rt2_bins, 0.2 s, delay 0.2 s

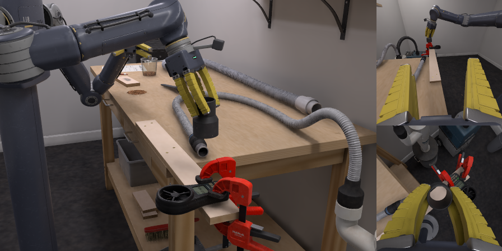R 715 -437 204, 42 -16 -90, -36 -93 0, 41. L 406 175 250, 28 -96 -7, -95 -29 11, 110. Camera 733 -1341 478, -6 94 -33, 100 7 0

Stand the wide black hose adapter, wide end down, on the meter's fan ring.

0 115 92 122 129 128 119 183 128 128 128 128 128 128 0
